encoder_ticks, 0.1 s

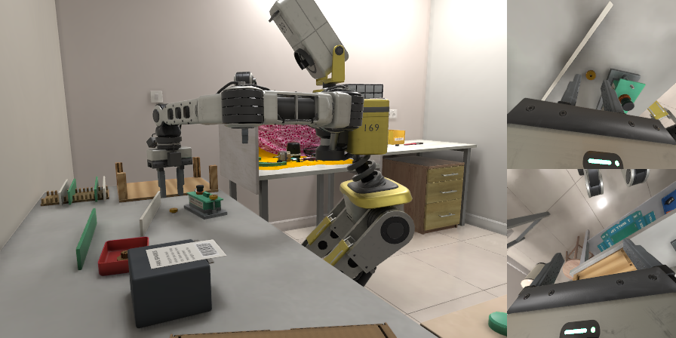R joints 100 52 -76 130 -71 103 -99, 310 -171 915, 0 0 -100, 0 100 0, 110. L joints 93 36 -95 84 -87 87 -8, 508 177 802, 0 0 -100, -84 -54 0, 38. Torso joints 260. Base. Camera 284 1124 1022, 0 -99 -17, -100 1 -2
3189,2637,1183,3521,1243,3215,918,110,3108,2453,963,3008,1057,3037,1952,38,260,0,0,2048

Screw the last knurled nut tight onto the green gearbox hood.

3189,2638,1183,3522,1243,3215,917,110,3093,2453,957,3008,1043,3018,1953,38,260,0,0,2048
